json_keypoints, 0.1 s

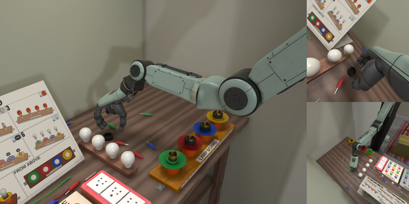R 745 -199 911, -1 0 -100, 100 2 -1, 54, tips 19 20 148, 31 93 150, 9 93 150, -13 48 80. Base. Camera 347 495 1447, 28 -83 -48, -95 -32 1
{"arm": {"points": [747.1, -198.9, 1031.1, 708.7, -199.6, 911.7, 782.3, -197.9, 910.6], "thumb": [18.8, 19.9, 148.3], "index": [31.1, 92.5, 149.7], "middle": [8.6, 92.8, 149.8], "ring": [-13.4, 48.2, 79.6]}, "base": [0.0, 0.0, 0.000]}

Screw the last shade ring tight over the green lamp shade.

{"arm": {"points": [762.6, -193.9, 1016.0, 725.4, -196.4, 896.1, 799.4, -192.1, 895.9], "thumb": [19.0, 19.7, 148.4], "middle": [8.6, 92.7, 149.8], "ring": [-13.4, 48.2, 79.7]}}
